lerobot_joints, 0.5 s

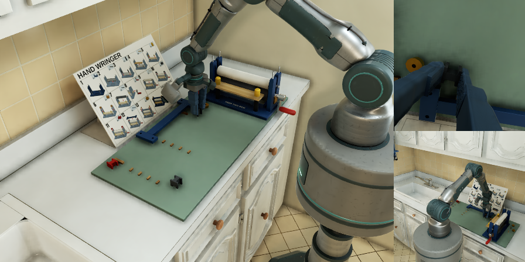R joints 26 56 89 0 35 -1, 578 -265 38, 0 0 -100, 41 91 0, 26. Torso joints 330. Base. Camera 290 936 852, 18 -78 -60, -98 -22 -2
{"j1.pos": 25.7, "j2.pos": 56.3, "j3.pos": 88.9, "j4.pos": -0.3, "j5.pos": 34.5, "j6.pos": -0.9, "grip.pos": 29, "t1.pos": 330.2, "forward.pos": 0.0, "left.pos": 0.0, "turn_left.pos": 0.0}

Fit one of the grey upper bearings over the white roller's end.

{"j1.pos": 26.7, "j2.pos": 45.5, "j3.pos": 89.8, "j4.pos": 0.0, "j5.pos": 44.4, "j6.pos": 22.0, "grip.pos": 18, "t1.pos": 330.3, "forward.pos": 0.2, "left.pos": 0.1, "turn_left.pos": 0.0}
